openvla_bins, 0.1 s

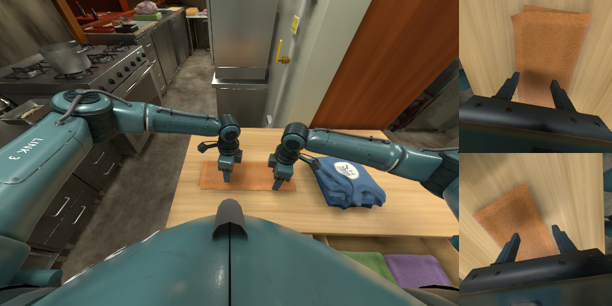R 170 94 565, -2 66 75, -21 73 -65, 65. L -2 71 585, 2 68 73, 21 -72 66, 63. Base. Head 0 49. Camera 1348, 0 -66 -75

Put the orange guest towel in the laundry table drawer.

125 128 126 129 135 138 140 130 121 132 126 137 136 140 128 128 128 128 128
